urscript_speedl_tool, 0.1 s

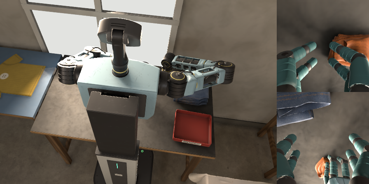R 190 1163 876, 0 100 0, -33 0 -94, 99, tips 18 -57 131, 19 57 131, -19 57 131, -19 -57 131. L 56 1246 882, 0 100 0, -85 0 53, 23, tips 19 20 131, 19 -20 131, -19 -20 131, -19 20 131. Base. Camera 2048, 2 82 57, 100 -2 0

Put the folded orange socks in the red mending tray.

speedl(in_tool([0.000, 0.000, 0.000, 0.00, 0.00, 0.00]), a=5) # right
rq_move(30) # right
set_thumb([0.000, 0.000, 0.000]) # right
set_index([0.000, 0.000, 0.000]) # right
set_middle([0.000, 0.000, 0.000]) # right
set_ring([0.000, 0.000, 0.000]) # right
speedl(in_tool([0.002, 0.000, -0.065, 0.00, 0.00, 0.00]), a=5) # left
rq_move(182) # left
set_thumb([-0.001, 0.055, 0.002]) # left
set_index([0.000, -0.059, 0.001]) # left
set_middle([0.000, -0.061, 0.000]) # left
set_ring([0.000, 0.061, 0.000]) # left
set_base([0.000, 0.000, 0.00])
